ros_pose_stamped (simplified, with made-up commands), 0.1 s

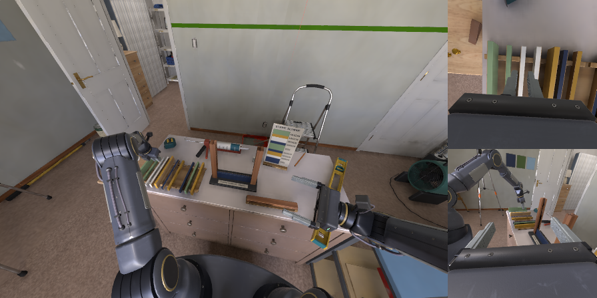R 338 -142 311, 29 95 -7, 94 -28 18, 110. L 576 543 75, 32 0 -95, 0 -100 0, 19. Base. Camera 54 17 740, 72 15 -68, 20 -98 0
right_pose: {position: {x: 0.3382, y: -0.1420, z: 0.3112}, orientation: {x: -0.546, y: -0.488, z: -0.583, w: 0.353}}
right_gripper: {position: 0.1100}
left_pose: {position: {x: 0.5765, y: 0.5428, z: 0.0747}, orientation: {x: 0.987, y: -0.002, z: 0.162, w: 0.001}}
left_gripper: {position: 0.0193}
base: {forward: 0.0000, left: 0.0000, turn_left: 0.000}

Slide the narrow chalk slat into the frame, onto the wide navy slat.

right_pose: {position: {x: 0.3384, y: -0.1418, z: 0.3112}, orientation: {x: -0.545, y: -0.488, z: -0.583, w: 0.353}}
left_pose: {position: {x: 0.5836, y: 0.5425, z: 0.0536}, orientation: {x: 0.986, y: -0.002, z: 0.166, w: 0.000}}
